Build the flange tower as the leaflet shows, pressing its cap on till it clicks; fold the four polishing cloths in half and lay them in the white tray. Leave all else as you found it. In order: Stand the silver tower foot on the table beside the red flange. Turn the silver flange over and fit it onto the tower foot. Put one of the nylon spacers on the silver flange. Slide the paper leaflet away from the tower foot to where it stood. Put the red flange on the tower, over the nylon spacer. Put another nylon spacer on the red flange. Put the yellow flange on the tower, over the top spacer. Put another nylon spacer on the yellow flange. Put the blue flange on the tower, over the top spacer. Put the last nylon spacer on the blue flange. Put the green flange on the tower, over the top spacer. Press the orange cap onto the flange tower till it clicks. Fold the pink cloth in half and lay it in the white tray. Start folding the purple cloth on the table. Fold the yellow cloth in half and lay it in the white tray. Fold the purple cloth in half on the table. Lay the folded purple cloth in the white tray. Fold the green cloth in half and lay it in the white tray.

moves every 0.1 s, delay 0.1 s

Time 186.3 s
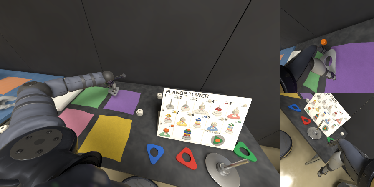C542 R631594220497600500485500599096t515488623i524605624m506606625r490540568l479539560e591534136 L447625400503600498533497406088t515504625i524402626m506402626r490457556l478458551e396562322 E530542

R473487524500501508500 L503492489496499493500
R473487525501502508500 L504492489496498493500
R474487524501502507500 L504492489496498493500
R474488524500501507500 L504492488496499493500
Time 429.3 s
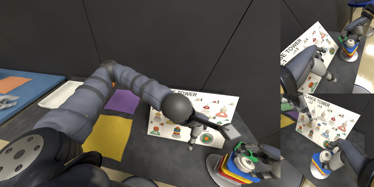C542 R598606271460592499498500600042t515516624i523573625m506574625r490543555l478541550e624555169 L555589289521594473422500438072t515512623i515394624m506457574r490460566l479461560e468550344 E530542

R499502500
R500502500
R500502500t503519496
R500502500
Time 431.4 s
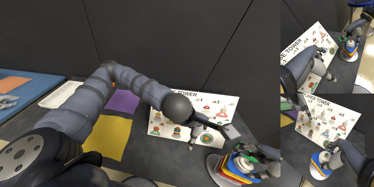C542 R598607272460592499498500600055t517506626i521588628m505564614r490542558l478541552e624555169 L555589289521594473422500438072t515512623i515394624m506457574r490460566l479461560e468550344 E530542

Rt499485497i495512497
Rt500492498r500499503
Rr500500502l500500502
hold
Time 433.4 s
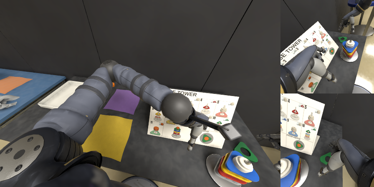C542 R632608283468594511532500595071t515488623i515605624m506543575r490540566l478539559e627559175 L555589289521594473422500438072t515512623i515394624m506457574r490460566l479461560e468550344 E530542

R515529518500508498500
R515529517500508498500
R514527516500508498500
R511521513500506498500
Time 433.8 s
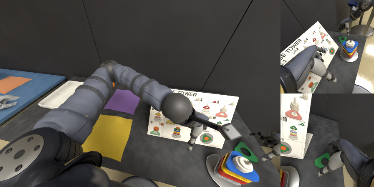C542 R639620291471595514543500590071t515488623i515605624m506543575r490540566l478539559e629565183 L555589289521594473422500438072t515512623i515394624m506457574r490460566l479461560e468550344 E530542

R507514509500504498500
R503507504500502499500
hold
hold
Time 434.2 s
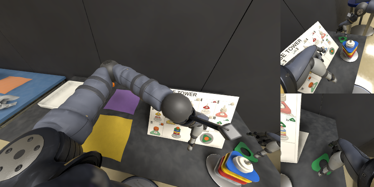C542 R642625294473595515548499588071t515488623i515605624m506543575r490540566l478539559e629569187 L555589289521594473422500438072t515512623i515394624m506457574r490460566l479461560e468550344 E530542

hold
hold
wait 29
R501505499500499500500
R502510499500498500500
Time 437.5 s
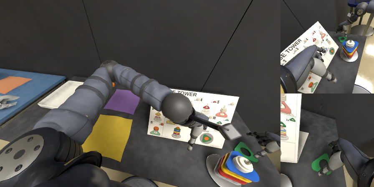C542 R642626294473595515547499588071t515488623i515605624m506543575r490540566l478539559e629569187 L555589289521594473422500438072t515512623i515394624m506457574r490460566l479461560e468550344 E530542

R503515498500497500500
R503517498500496500500e500502503
R502517498
R502514499501498500500
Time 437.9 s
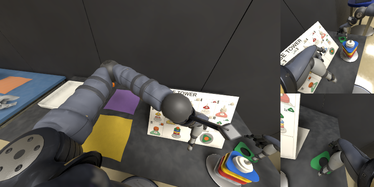C542 R643633293472595514543499590071t515488623i515605624m506543575r490540566l478539559e629570188 L555589289521594473422500438072t515512623i515394624m506457574r490460566l479461560e468550344 E530542

R501512499
R501510499
R500507499
R500504500
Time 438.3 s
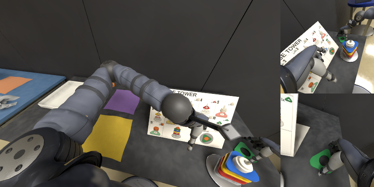C542 R644638293472595514542499591071t515488623i515605624m506543575r490540566l478539559e629572189 L555590289521594473422500438072t515512623i515394624m506457574r490460566l479461560e468550344 E530542

R500502500
hold
hold
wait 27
R500502500
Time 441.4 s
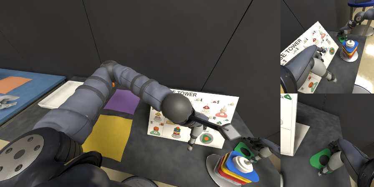C542 R644638293472595514542499591071t515488623i515605624m506543575r490540566l478539559e629573189 L555590289521594473422500438072t515512623i515394624m506457574r490460566l479461560e468550344 E530542

R499504500
R499505500
R500505500
R500505500
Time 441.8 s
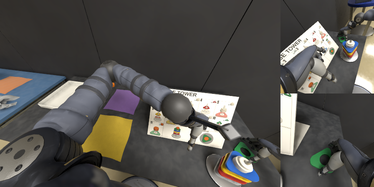C542 R644640293472595514542499591071t515488623i515605624m506543575r490540566l478539559e629573189 L555590289521594473422500438072t515512623i515394624m506457574r490460566l479461560e468550344 E530542

R500504500
R500502499
hold
hold
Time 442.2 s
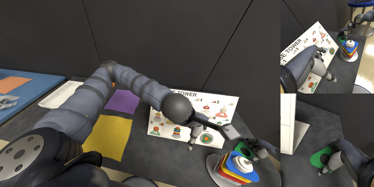C542 R644642293472595514542499591071t515488623i515605624m506543575r490540566l478539559e628574190 L555590289521594473422500438072t515512623i515394624m506457574r490460566l479461560e468550344 E530542

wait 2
R500501500
hold
R499501500
R499502500
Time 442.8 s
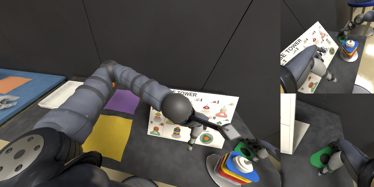C542 R644642293472595514542499591071t515488623i515605624m506543575r490540566l478539559e628574189 L555590289521594473422500438072t515512623i515394624m506457574r490460566l479461560e468550344 E530542

hold
R500501500
R500502500
hold
R500502500
hold
R500503500t500507502i500495502
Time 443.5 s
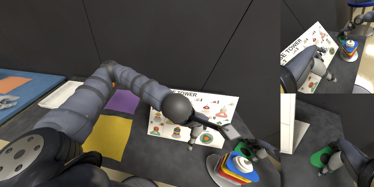C542 R644643293472595514542499591072t516487623i515605624m506543575r490540566l478539559e628574190 L555590289521594473422500438072t515512623i515394624m506457574r490460566l479461560e468550344 E530542

Rt500505501
hold
Rt500508502i500494501
Rt500511502
Rt499511502i499493501
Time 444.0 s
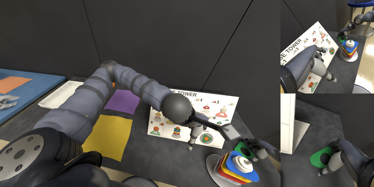C542 R644643293472595514542499591070t516487623i515602625m506543575r490540566l478539559e629574190 L555590289521594473422500438072t515512623i515394624m506457574r490460566l479461560e468550344 E530542

Ri499493501
Rt499510501i500493500
Rt499510501i500499500
hold
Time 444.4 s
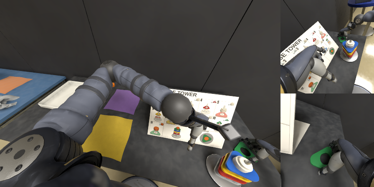C542 R644642293472595514542499591064t516492623i515599625m506543575r490540566l478539559e629574190 L555590289521594473422500438072t515512623i515394624m506457574r490460566l479461560e468550344 E530542

R500503500t499509501
hold
Rt499508501
Rt498513502i500486502m500500498r500500499l500500499
Rt499525502i501475503m501500497r500500497l501500497
R500502501t500536500i502466501m501500497
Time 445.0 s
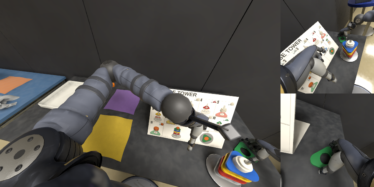C542 R644642293472595513542500591062t516494624i515599625m506543574r490540566l478539559e629574190 L555590289521594473422500438072t515512623i515394624m506457574r490460566l479461560e468550344 E530542

R500503500m500500497r500500497
Rm500500497r500500497l501501498
R500503500500500499500t500535500m500500497l501501498
Ri501469500m500500497r500500497l500500498
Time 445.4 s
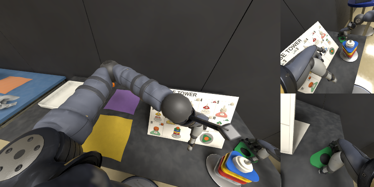C542 R644642293472595514542499591060t517495624i516597626m506543570r490540563l479539556e629574190 L555590289521594473422500438072t515512623i515394624m506457574r490460566l479461560e468550344 E530542

Rm500500497r500500497l500500498
hold
Rm500500497r500501497l500501498
hold
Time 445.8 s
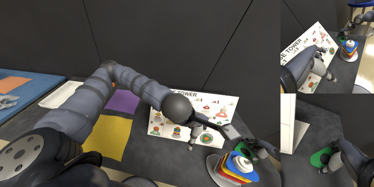C542 R644642293473595514542499591060t517495624i515597626m506543566r490540559l479540553e629574190 L555590289521594473422500438072t515512623i515394624m506457574r490460566l479461560e468550344 E530542

R500501500
R500498500m500501498r500501499l500501499
R500494500
R500489500
R500485500t502534500m500501499r499501499l500501499
